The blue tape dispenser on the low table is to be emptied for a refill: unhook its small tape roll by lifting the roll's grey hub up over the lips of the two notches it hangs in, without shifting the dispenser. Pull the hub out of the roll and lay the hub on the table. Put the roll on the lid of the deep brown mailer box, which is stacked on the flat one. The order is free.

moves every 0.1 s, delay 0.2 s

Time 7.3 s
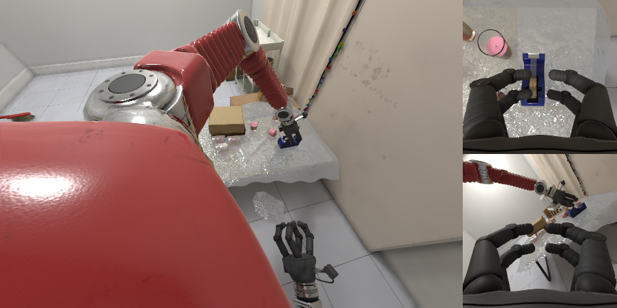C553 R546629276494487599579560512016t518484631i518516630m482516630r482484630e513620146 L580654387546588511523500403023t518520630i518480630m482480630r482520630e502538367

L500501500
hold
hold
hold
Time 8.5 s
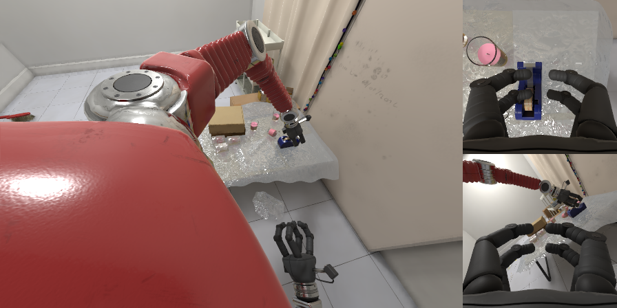C553 R546629276494487599579560512016t518484631i518516630m482516630r482484630e513620146 L587658387546588511523500403023t518520630i518480630m482481631r482520630e509544365

L504504502500499500500e511503494
L504498502e506501497
L501492506e498497501
L497487509m500501499
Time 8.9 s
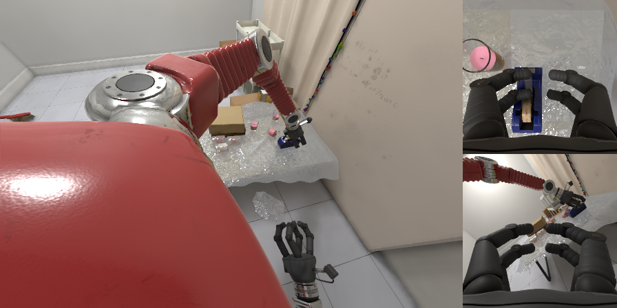C553 R546629276494487599579560512016t518484631i518516630m482516630r482484630e513620146 L589662388545588511524500403023t518520630i518480630m482480632r482520630e513546362

L491488509
L489493507
L493497503
hold
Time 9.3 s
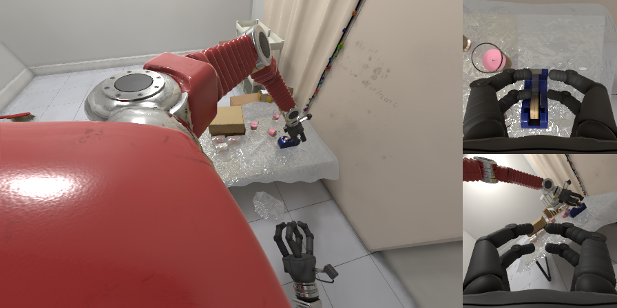C553 R546629276494487599579560512016t518484631i518516630m482516630r482484630e513620146 L588658391546588512524500403023t518520630i518480630m482480631r482520630e510544364

hold
hold
L496499500
L494501500
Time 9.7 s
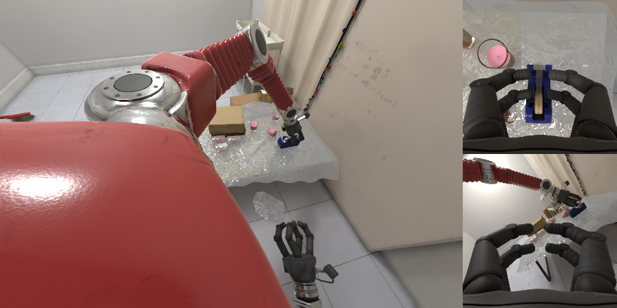C553 R546629276494487599579560512016t518484631i518516630m482516630r482484630e513620146 L586658392546588511524500403023t518520630i518480630m482481631r482520630e509543365

L495502500
L497503500
hold
hold
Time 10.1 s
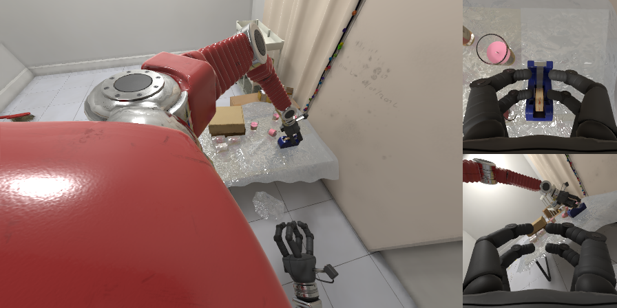C553 R546629276494487599579560512016t518484631i518516630m482516630r482484630e513620146 L584659392546588511524500403023t518520630i518480630m482481631r482520630e508544365

L499499500t500498500i500502500m500502500r500498500
Lt500495500i500505500m500505500r500495500
hold
Lt500496500i500505500m500505500r500495500
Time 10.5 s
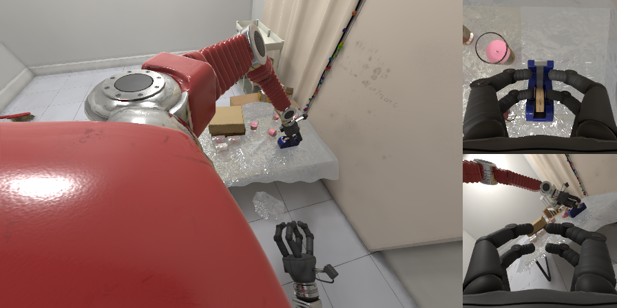C553 R546629276494487599579560512016t518484631i518516630m482516630r482484630e513620146 L584659392546588511524500403020t518518630i518482630m482482630r482518630e508544365

Lt500497500i500505500m500505500r500495500
Li500505500m500505500r500495500
Lt500497500i500505500m500505500r500498500
Lt500497500i500505500m500499500r500501500
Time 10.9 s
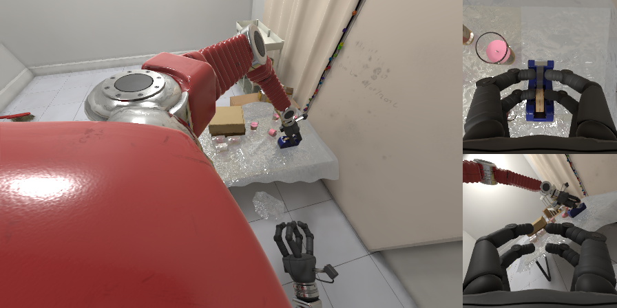C553 R546629276494487599579560512016t518484631i518516630m482516630r482484630e513620146 L584659392546588511524500403009t518513630i518488631m482487631r482513631e508544365

Lt500496500i500505500m500499499
Lt500496500i500505500
Lt500496500i500504500
Lt500496500
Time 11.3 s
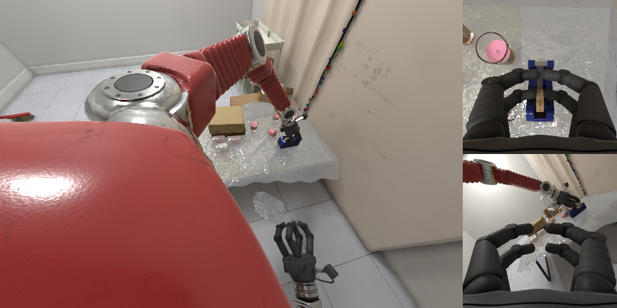C553 R546629276494487599579560512016t518484631i518516630m482516630r482484630e513620146 L584659392545588511524500403000t518509630i518493631m482487630r482514631e508544365

Lt500496500
Lt500500499i500503498m500503499r500497499
Lt500500498i500504497
Lt500499498i500505497m500504499r500495499
hold
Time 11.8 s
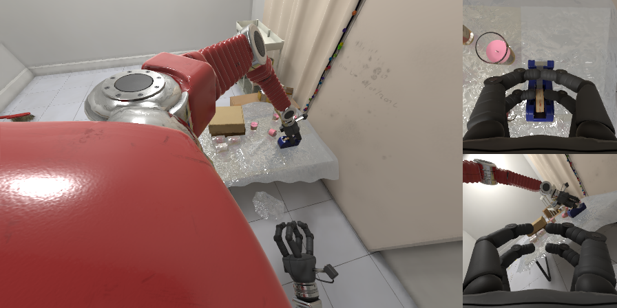C553 R546629276494487599579560512016t518484631i518516630m482516630r482484630e513620146 L584659392545588511524500403000t518508631i518495631m482487630r482514630e508544365

hold
L500495500
L500492500500500501500r500497498
L500489500499500502500
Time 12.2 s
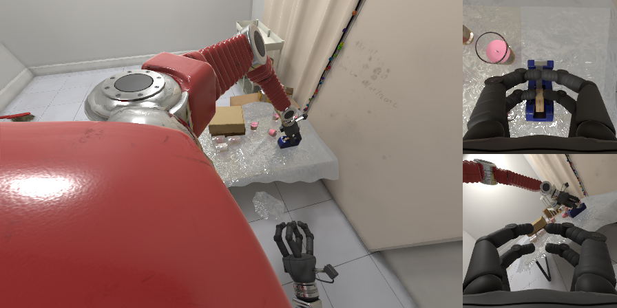C553 R546629276494487599579560512016t518484631i518516630m482516630r482484630e513620146 L584659392545588511524500403000t518508630i518495630m482487630r482513631e508544365

L501488500499501503500r500497498
L503486500499503504500
L504487499499505506500
L504488500499505507500
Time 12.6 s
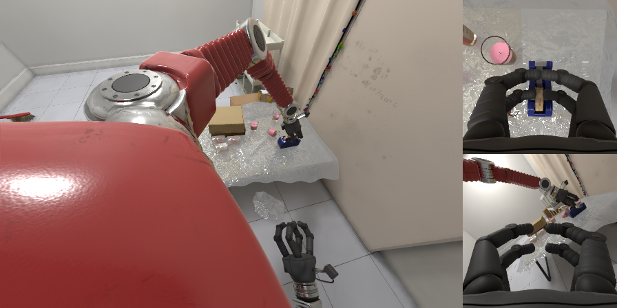C553 R546629276494487599579560512016t518484631i518516630m482516630r482484630e513620146 L584655392542590509522500402000t518508630i518495630m482487631r482513630e507541365

L504491499499505507500t500499499i500503498
L503494499
hold
hold
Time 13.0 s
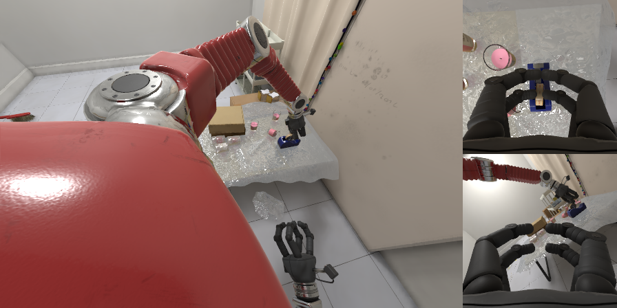C553 R546629276494487599579560512016t518484631i518516630m482516630r482484630e513620146 L586652391534594506516500401000t518508630i518495630m482488630r482512630e509541365

L500501501500498499500
L500503501500496499500
L500505501500495499500
L501505501500496499500
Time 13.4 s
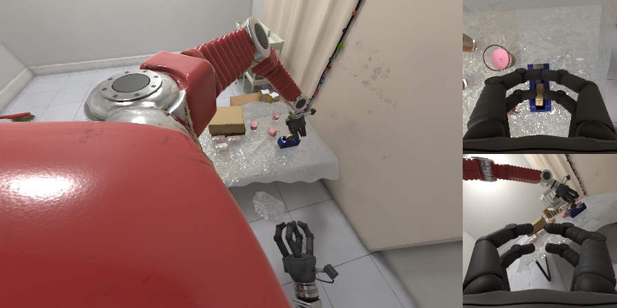C553 R546629276494487599579560512016t518484631i518516630m482516630r482484630e513620146 L586653392534594506519500402000t518508630i518496630m482488630r482512630e510541364

L500505501500497499500
L500503500500498499500
L500500500501499500500
hold
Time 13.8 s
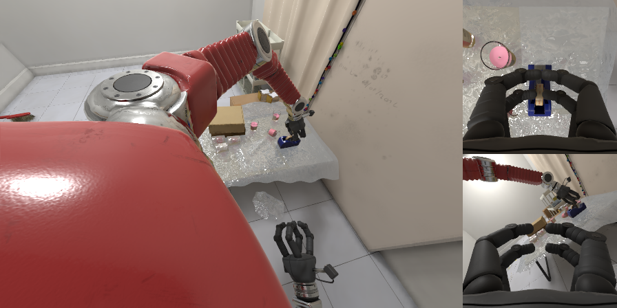C553 R546629276494487599579560512016t518484631i518516630m482516630r482484630e513620146 L586655392535593508523500403000t518508630i518496630m482488630r482512630e511543364

hold
Lt500499499i500502499
Lt500502499i500498499m500500499r500500499
Lt500508501i500490500m500496500r500504500
Lt500511502i500485501m500493501r500507501
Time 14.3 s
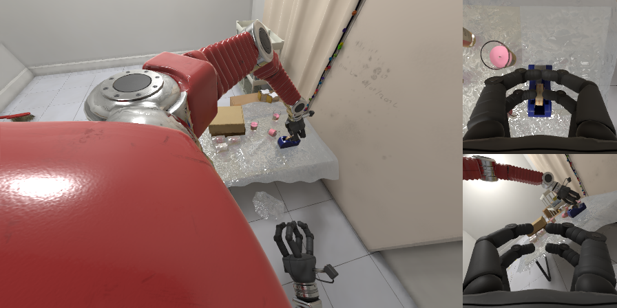C553 R546629276494487599579560512016t518484631i518516630m482516630r482484630e513620146 L586655392535593509523500403000t518508630i518495630m482488630r482512630e511543364

Lt500509501i500487501m500493501
hold
Lm500498500r500502500
hold
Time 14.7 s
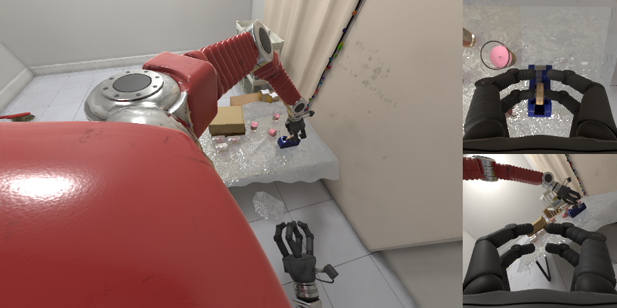C553 R546629276494487599579560512016t518484631i518516630m482516630r482484630e513620146 L586655392535593509523500403019t518518631i518483631m482483631r482517630e511543364

Lt500499500i500501500
L499499500500500496500i500501500
L498498500501500492500
L496498500503499488500
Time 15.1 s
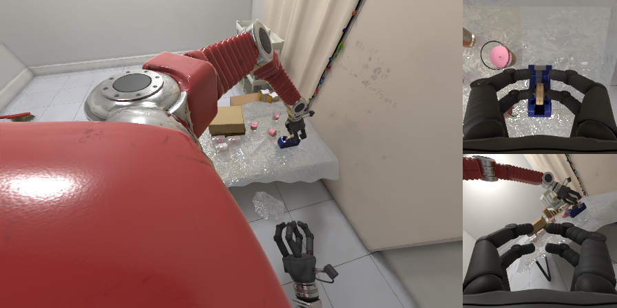C553 R546629276494487599579560512016t518484631i518516630m482516630r482484630e513620146 L586655392537593509523500403022t518519631i518481631m482481631r482519631e511543364

L496497499504500484500
L495497498504500482500
L494497498504500482500
L495498497504500482500
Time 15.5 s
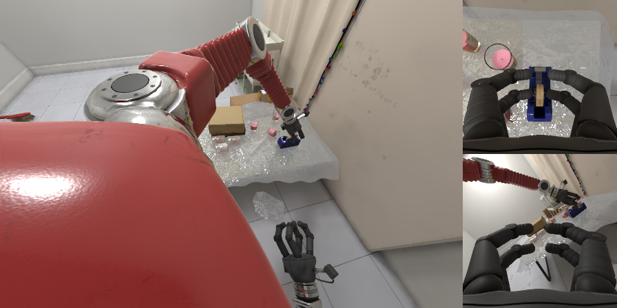C553 R546629276494487599579560512016t518484631i518516630m482516630r482484630e513620146 L585655392553584513524500403021t518519631i518481631m482481631r482519631e507541366

L494500499504500483500
L496499500504500486500
L498498499502500490500
L498498499501500495500
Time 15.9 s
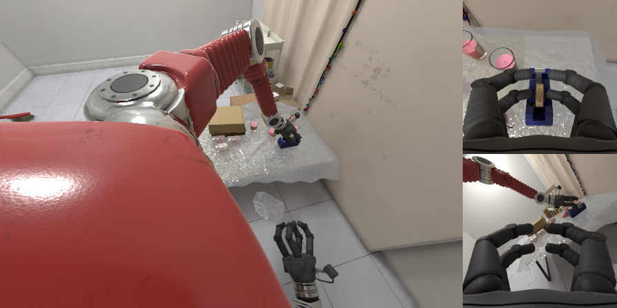C553 R546629276494487599579560512016t518484631i518516630m482516630r482484630e513620146 L584654392573565518524500403021t518519631i518481631m482481631r482519631e506542366

hold
L500498500
L500498500500500499500
hold
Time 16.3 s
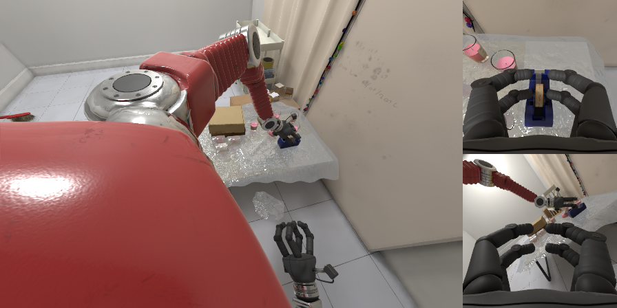C553 R546629276494487599579560512016t518484631i518516630m482516630r482484630e513620146 L584654391576562519524500403021t518519631i518481631m482481631r482519631e505543366

hold
L500500500
L500501501t500498500i500502500m500502500r500498500
Lt500495500i500505500m500505500r500495500
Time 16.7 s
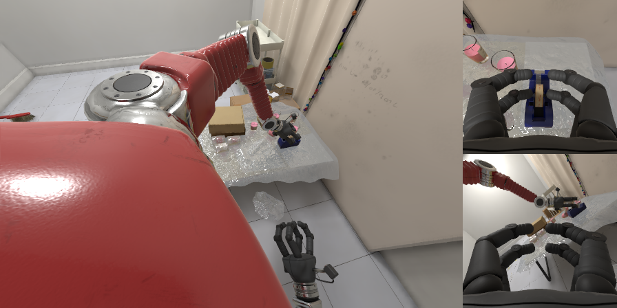C553 R546629276494487599579560512016t518484631i518516630m482516630r482484630e513620146 L584654391577561519524500403021t518519631i518481631m482481631r482519631e505544366

Li500505500m500505500
Lt500496500i500505500m500505500r500495500
Lt500497500i500505500m500505500r500495500
Lt500497500i500505500m500505500r500495500
